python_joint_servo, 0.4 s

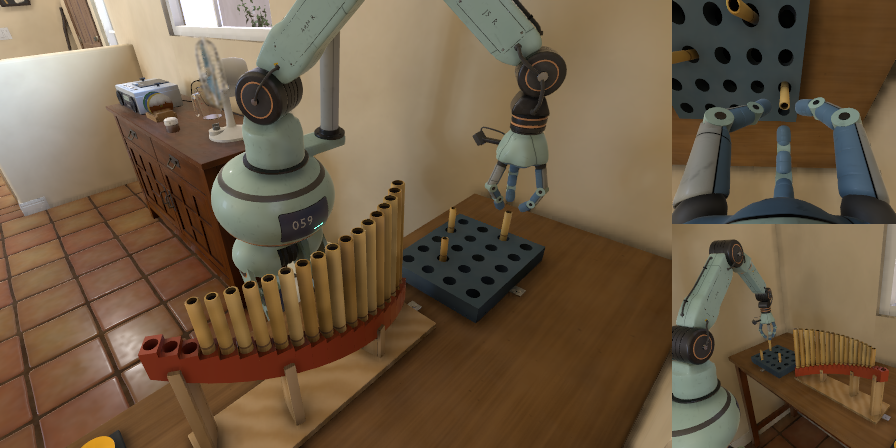R joints -30 34 95 -5 46 -31, 448 267 129, -1 -1 -100, 43 90 -1, 32, tips 0 -25 147, 21 12 146, -21 12 147. Torso joints 287. Base. Camera 780 -421 520, -69 50 -52, 62 79 -7
arm.servo_j([-0.527, 0.589, 1.650, -0.091, 0.805, -0.544])
arm.gripper.move(0.032)
arm.move_thumb(0.000, -0.025, 0.147)
arm.move_index(0.021, 0.012, 0.146)
arm.move_middle(-0.021, 0.012, 0.147)
torso.move(0.287)
base.move(0.000, 0.000, 0.000)

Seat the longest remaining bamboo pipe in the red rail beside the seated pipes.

arm.servo_j([-0.528, 0.609, 1.653, -0.092, 0.780, -0.541])
arm.gripper.move(0.033)
arm.move_thumb(0.000, -0.025, 0.146)
arm.move_index(0.021, 0.012, 0.147)
